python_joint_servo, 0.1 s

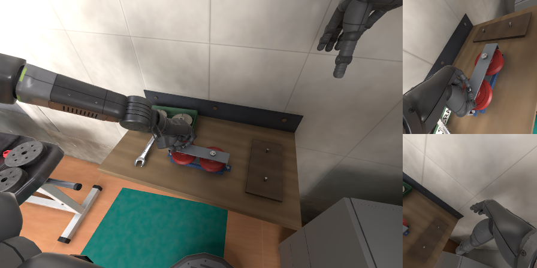R joints 116 37 -74 99 -99 100 -120, 473 -160 1263, 0 0 -100, 100 0 0, 96, tips 15 -12 123, 21 106 124, 4 106 125, -13 107 122, -28 104 102. L joints 121 49 -143 120 64 -22 43, 431 160 940, 0 1 -100, -75 66 0, 5, tips 17 -33 106, 18 -61 108, 7 -45 63, -10 -42 56, -22 -42 51. Torso joints 321. Base. Head 14 46. Camera 82 -1 1414, 66 18 -73, 24 -97 -2
right.servo_j([2.022, 0.640, -1.290, 1.728, -1.729, 1.752, -2.100])
right.gripper.move(0.096)
right.move_thumb(0.015, -0.012, 0.123)
right.move_index(0.021, 0.106, 0.124)
right.move_middle(0.004, 0.106, 0.125)
right.move_ring(-0.013, 0.107, 0.122)
right.move_little(-0.028, 0.104, 0.102)
left.servo_j([2.120, 0.858, -2.497, 2.086, 1.122, -0.388, 0.747])
left.gripper.move(0.005)
left.move_thumb(0.017, -0.033, 0.106)
left.move_index(0.018, -0.061, 0.108)
left.move_middle(0.007, -0.045, 0.063)
left.move_ring(-0.010, -0.042, 0.056)
left.move_little(-0.022, -0.042, 0.051)
torso.move(0.321)
base.move(0.000, 0.000, 0.000)
head.move(0.244, 0.802)

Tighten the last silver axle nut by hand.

right.servo_j([2.022, 0.640, -1.290, 1.731, -1.729, 1.753, -2.098])
left.servo_j([2.173, 0.798, -2.595, 2.029, 1.509, -0.247, 0.285])
left.gripper.move(0.000)
left.move_thumb(0.018, -0.036, 0.104)
left.move_index(0.019, -0.054, 0.105)
left.move_middle(0.007, -0.044, 0.063)
left.move_ring(-0.010, -0.042, 0.057)
left.move_little(-0.021, -0.042, 0.051)
